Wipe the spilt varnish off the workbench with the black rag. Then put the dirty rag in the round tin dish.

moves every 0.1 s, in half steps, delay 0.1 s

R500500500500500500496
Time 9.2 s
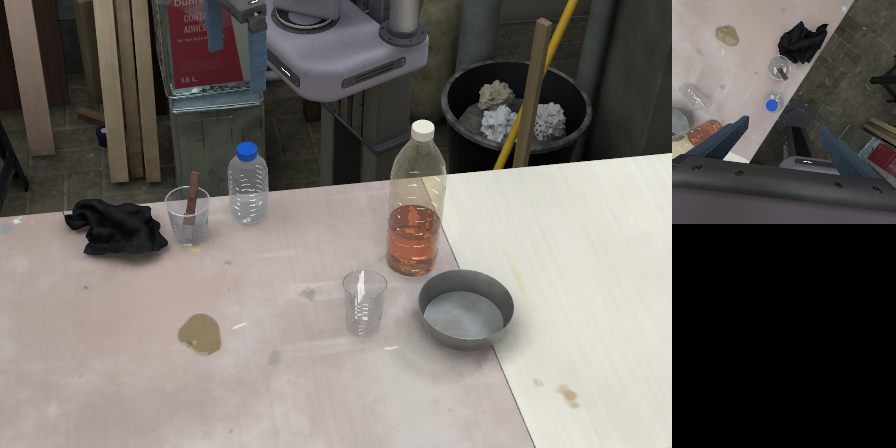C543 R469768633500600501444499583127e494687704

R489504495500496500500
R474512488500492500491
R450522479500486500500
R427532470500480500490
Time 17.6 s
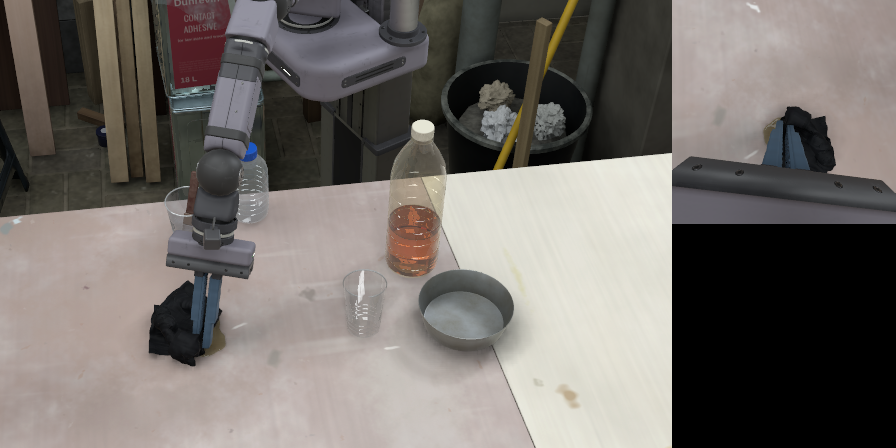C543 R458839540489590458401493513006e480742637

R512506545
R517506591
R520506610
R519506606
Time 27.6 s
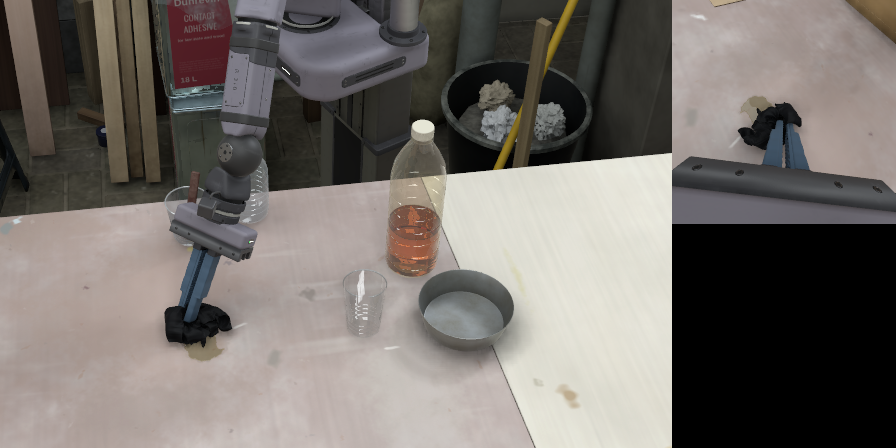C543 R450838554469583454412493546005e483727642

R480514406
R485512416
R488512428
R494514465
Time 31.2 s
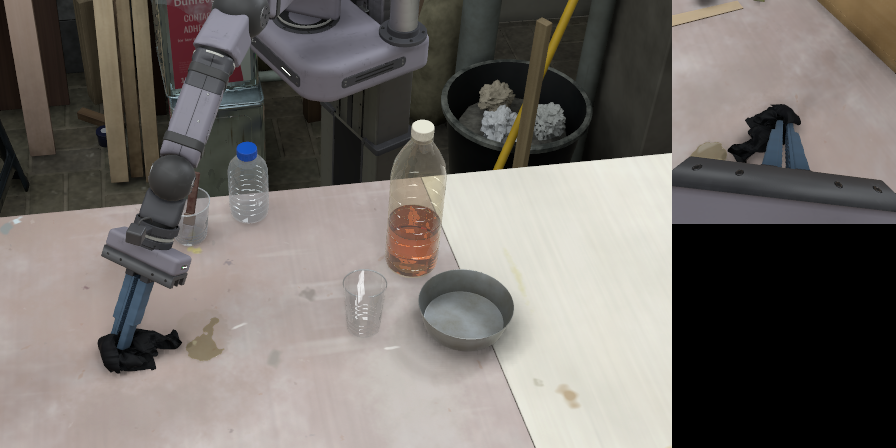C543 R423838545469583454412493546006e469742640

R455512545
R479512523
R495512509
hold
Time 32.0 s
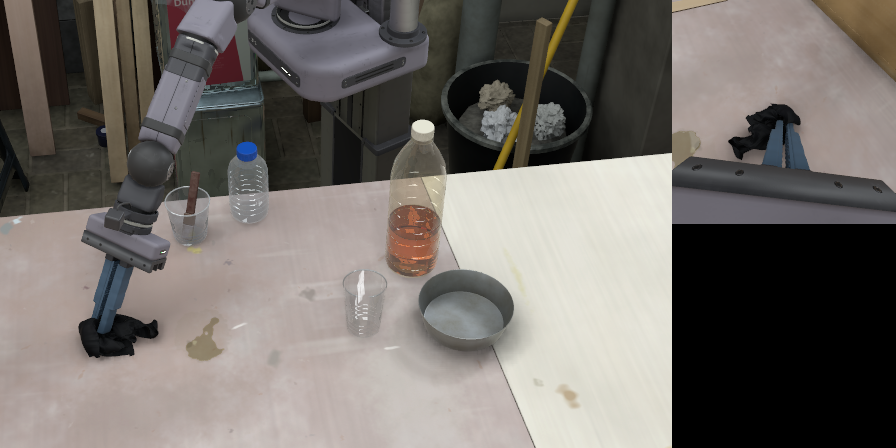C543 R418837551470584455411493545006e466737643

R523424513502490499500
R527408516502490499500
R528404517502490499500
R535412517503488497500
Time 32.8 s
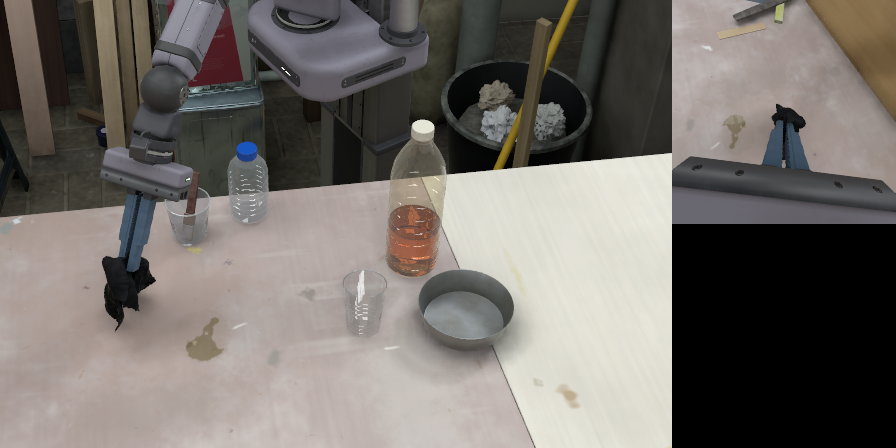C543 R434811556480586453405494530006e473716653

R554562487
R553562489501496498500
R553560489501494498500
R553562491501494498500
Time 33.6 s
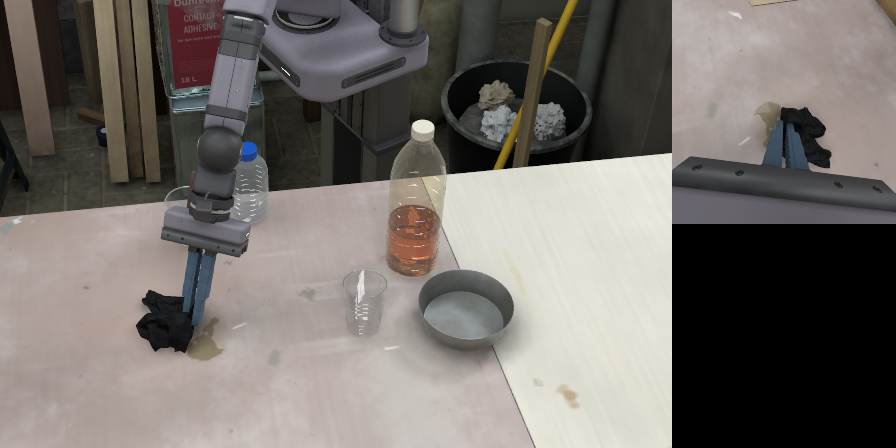C543 R456837551484587453403494523006e481727643

R507520435
R495510424
R494508427
R495508438
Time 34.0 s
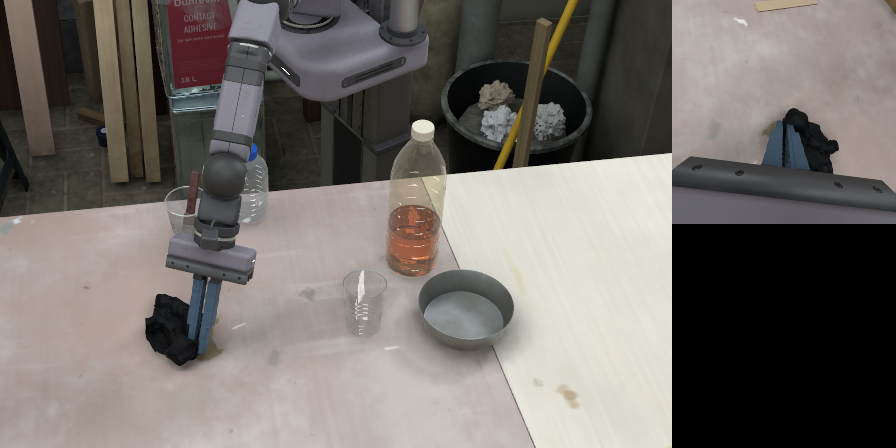C543 R457838537484587453403494523006e481741637

R503508482
R514508531
R521508564
R524508588502500499500
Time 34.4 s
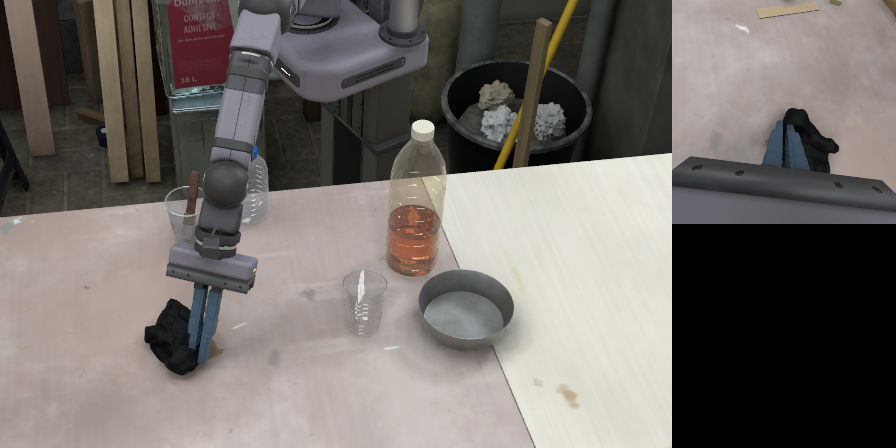C543 R459838540484586452403494523006e482737638

R523508599
R522508596
R518508566
R508508500
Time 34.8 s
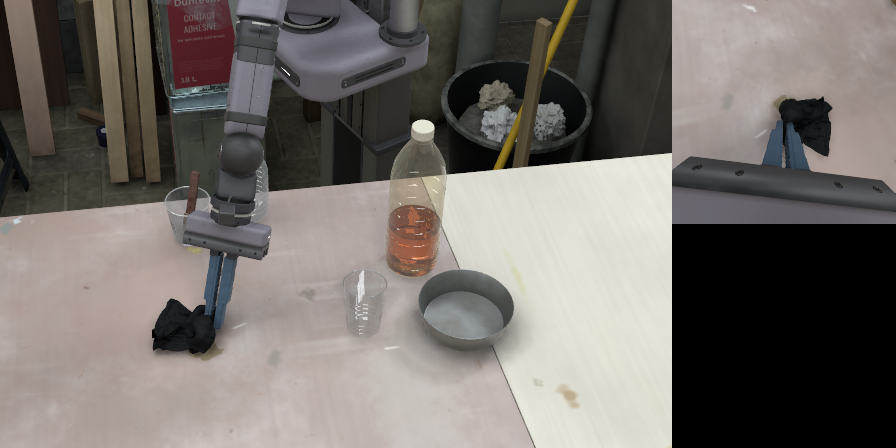C543 R463838557484586452403495522006e484723644

R496508443
R492508414
R489508411
R490508420
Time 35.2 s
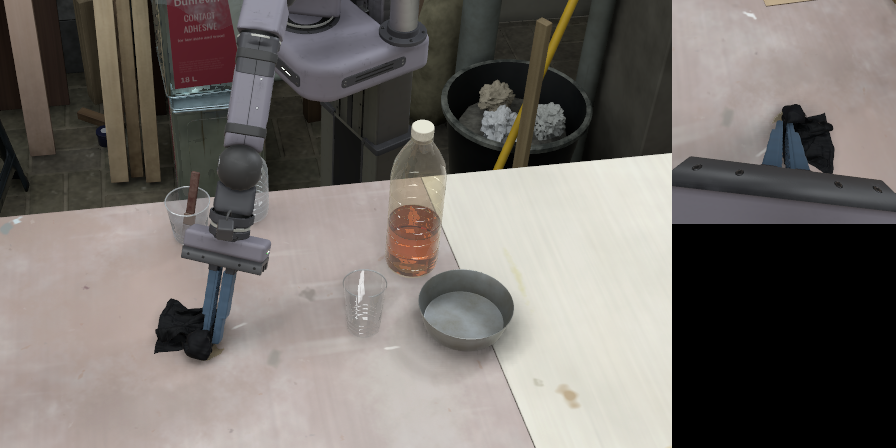C543 R462838542484587453403495523006e484735638

R491508431
R499508466
R509508517
R517508555
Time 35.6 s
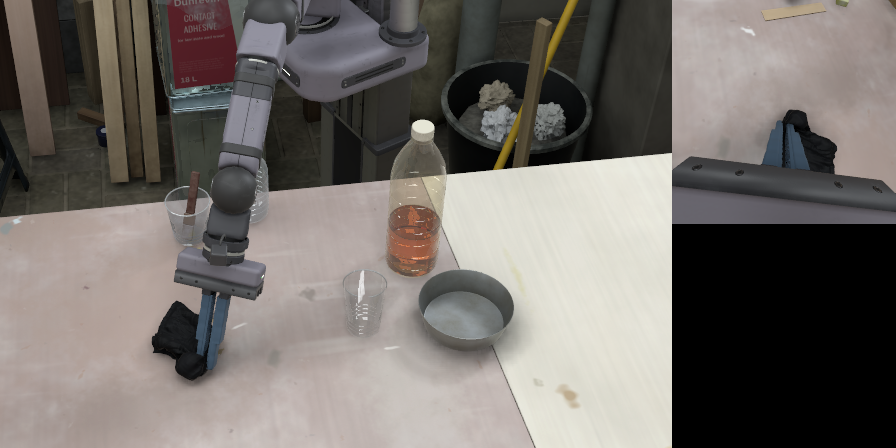C543 R462838535484587453403495523006e484743636

R523508584
R526508597
R524508597
R522510582
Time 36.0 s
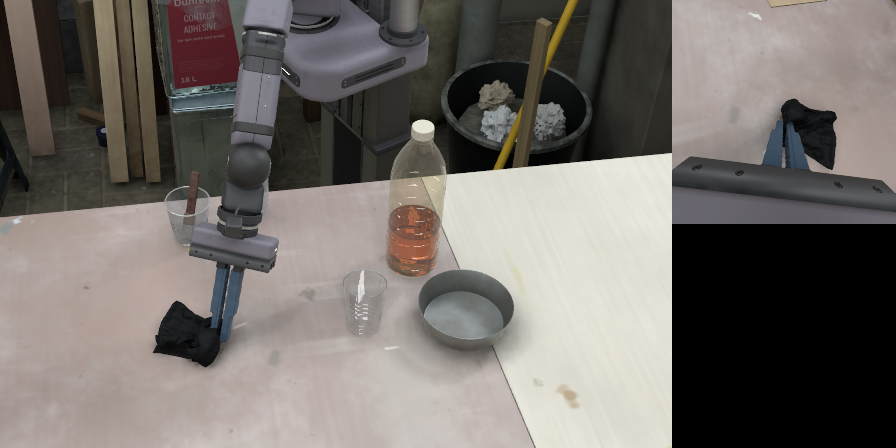C543 R467838552484586452403495522006e486726643

R510510522
R498508458
R491508418
R490508405
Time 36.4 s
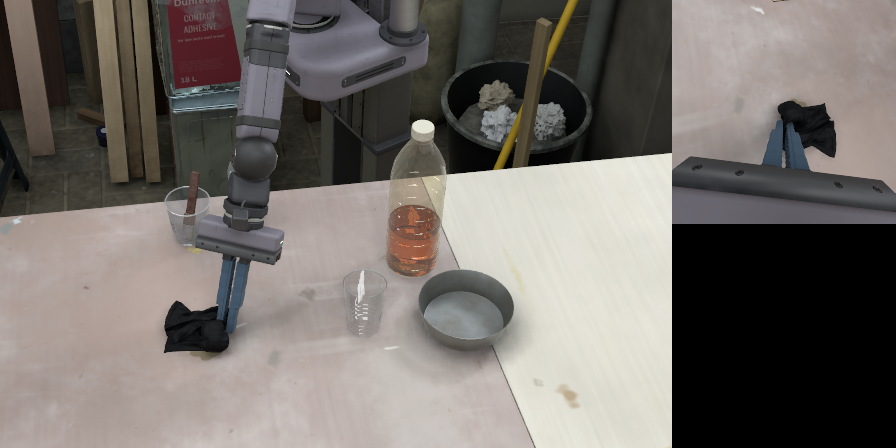C543 R467838547484587453403495523006e486730640

R491508416
R492508429
R496508457
R506508508
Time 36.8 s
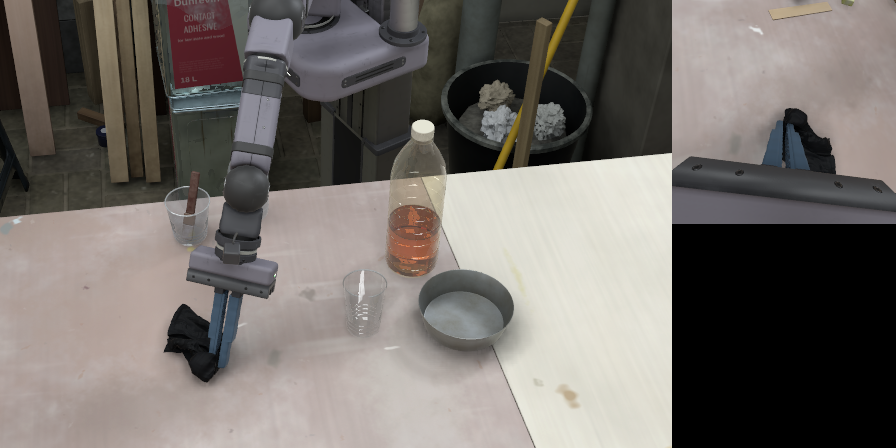C543 R466838532484587454403494523006e486746635

R515508548
R521508577
R525508593
R524508597
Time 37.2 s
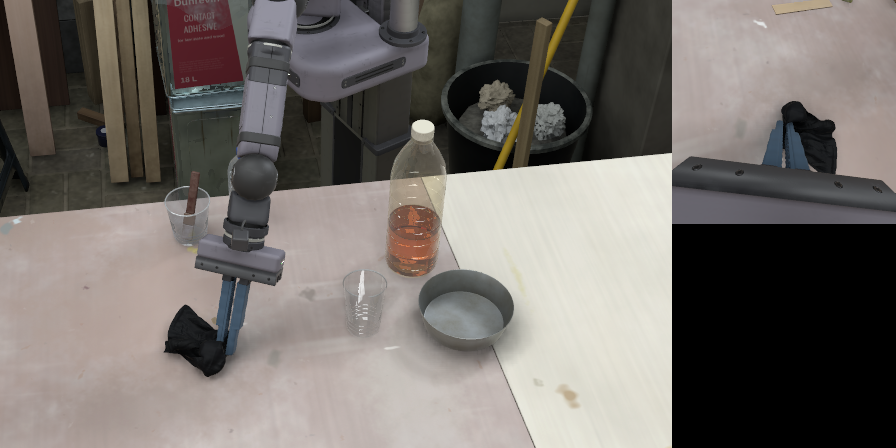C543 R470838546484586452403495522006e487730640

R521510590
R513508535
R501508469
R494508423
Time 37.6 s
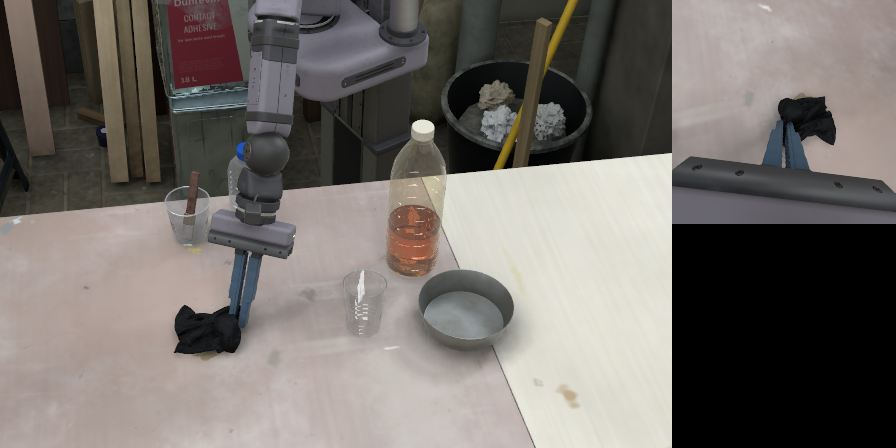C543 R472838552484587452403495523006e489726642

R490508407
R489508416
R490508426
R494508444
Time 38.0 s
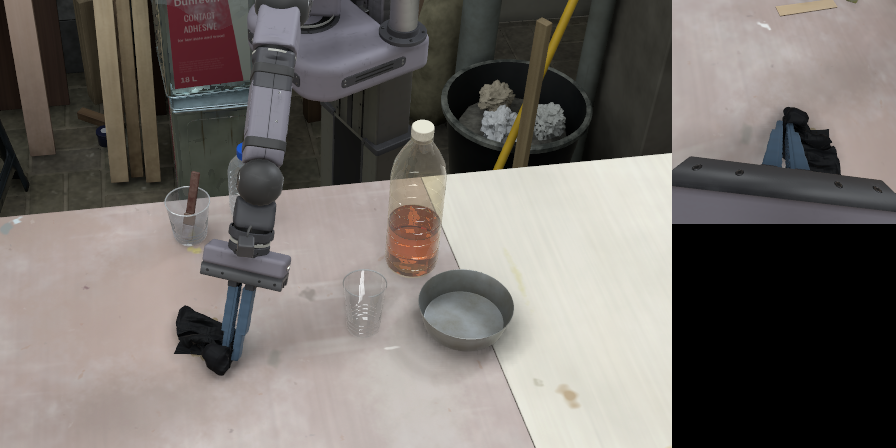C543 R470838534484587454403494523006e488743635

R501508488
R511508534
R518508566
R523508590
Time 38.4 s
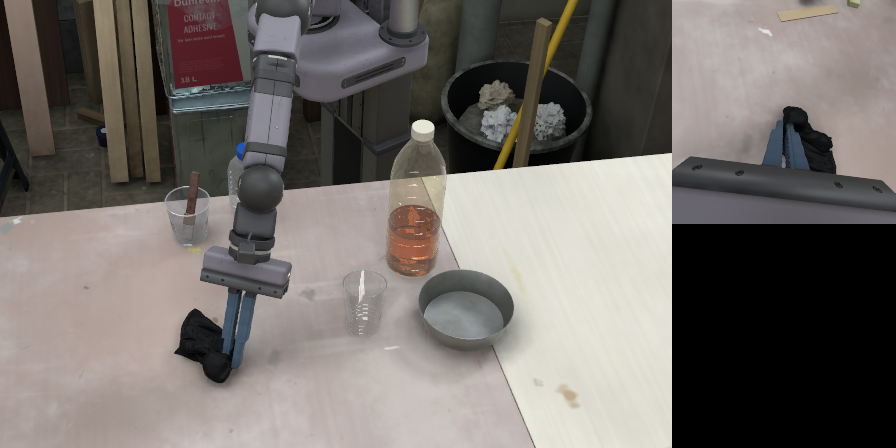C543 R473838540484586452403495523006e489737637

R525508599
R524508595
R518510560
R504508493
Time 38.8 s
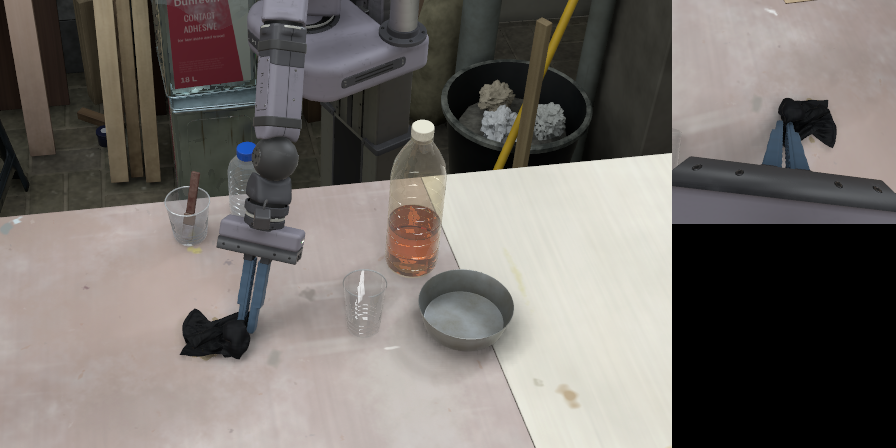C543 R477838554484586452403495522006e491724643

R493508439
R491508412
R489508411
R491508424
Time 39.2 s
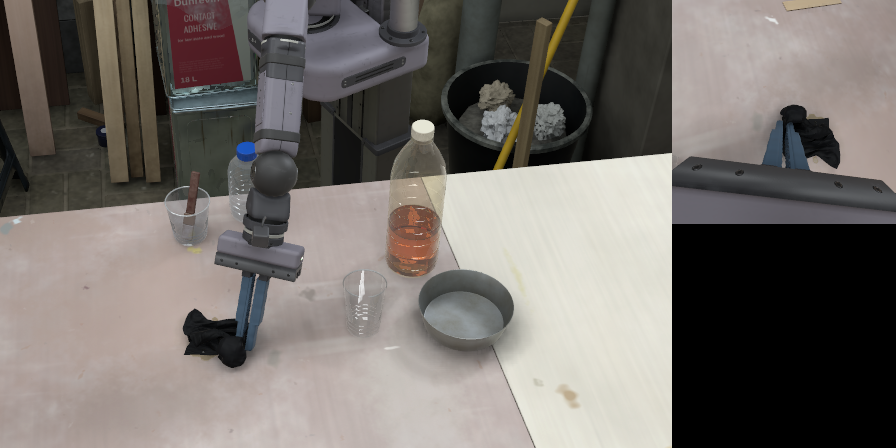C543 R475838538484587453403494523006e491737637

R490508435
R511508455
R543508490
R569508512
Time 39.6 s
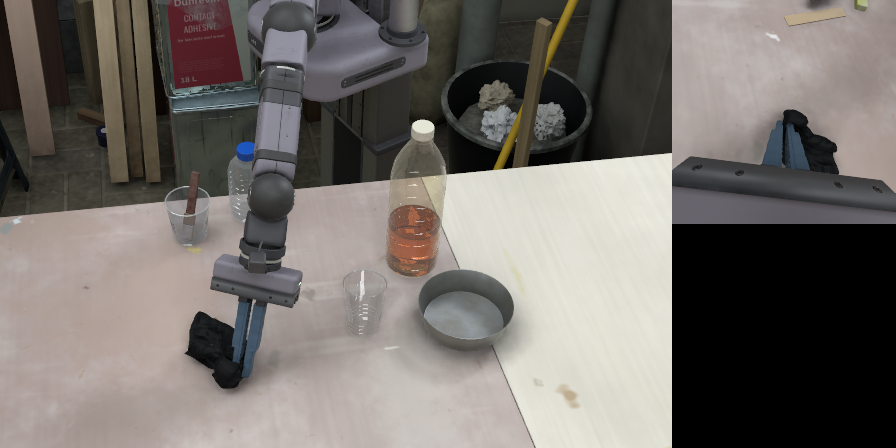C543 R478838530484587453403494523006e492748634

R577508521
R579508521
R579508523
R561508520
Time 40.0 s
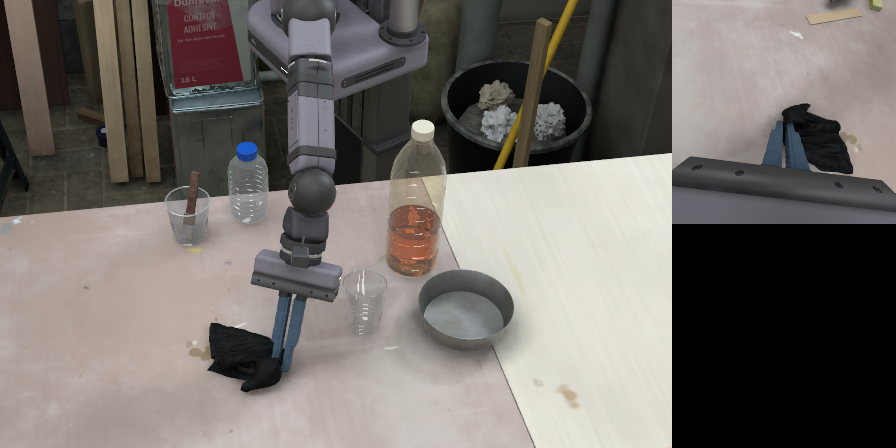C543 R496838534484586452403494523006e500742635

R532508512
hold
hold
R492492506502498499500
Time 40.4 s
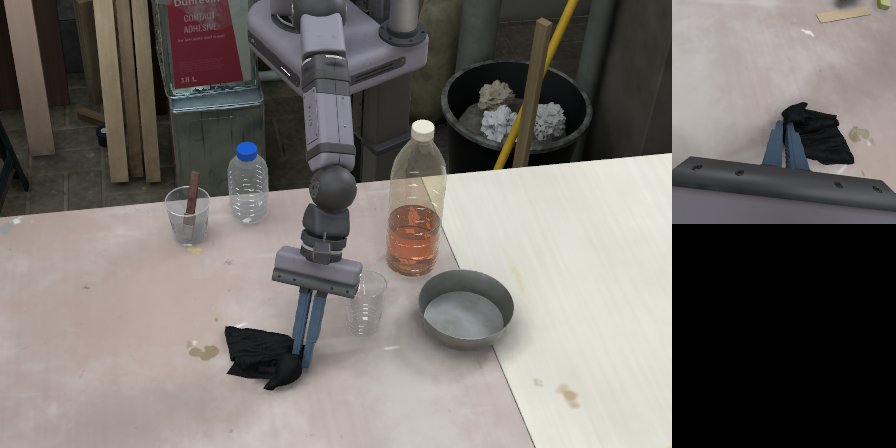C543 R498838535484587453403494523006e502741636

R479472506504498499500
R463440506504496499500
R452418509504494499500
R440412512504492499500
